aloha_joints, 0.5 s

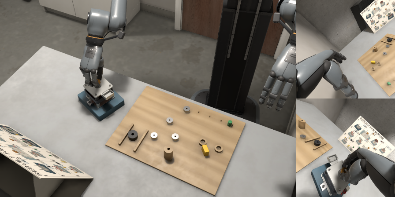R joints -35 69 5 111 47 -33 27, 424 -526 130, 3 1 -100, 99 -14 3, 15, tips 17 31 124, 25 64 124, 6 62 125, -14 42 56. L joints 24 8 -24 123 10 -103 17, 522 61 317, 0 0 -100, -93 36 0, 96, tips 17 13 122, 29 -106 123, 6 -107 125, -18 -107 121. Torso joints 776. Base. Camera 1204 -129 1038, -62 -16 -77, -22 98 -3
[0.411, 0.135, -0.427, 2.152, 0.179, -1.798, 0.303, 1.00, 0.017, 0.013, 0.122, 0.029, -0.106, 0.123, 0.006, -0.107, 0.125, -0.018, -0.107, 0.121, -0.604, 1.206, 0.087, 1.929, 0.826, -0.571, 0.479, 0.16, 0.017, 0.031, 0.124, 0.025, 0.064, 0.124, 0.006, 0.062, 0.125, -0.014, 0.042, 0.056, 0.776, 0.000, 0.000, 0.000]

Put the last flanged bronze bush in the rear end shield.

[0.412, 0.134, -0.427, 2.152, 0.179, -1.798, 0.304, 1.00, 0.017, 0.013, 0.122, 0.029, -0.106, 0.123, 0.006, -0.107, 0.125, -0.018, -0.107, 0.121, -0.614, 1.206, 0.092, 1.930, 0.830, -0.566, 0.475, 0.00, 0.018, 0.043, 0.120, 0.025, 0.058, 0.123, 0.006, 0.058, 0.123, -0.013, 0.043, 0.056, 0.775, 0.000, 0.000, 0.000]
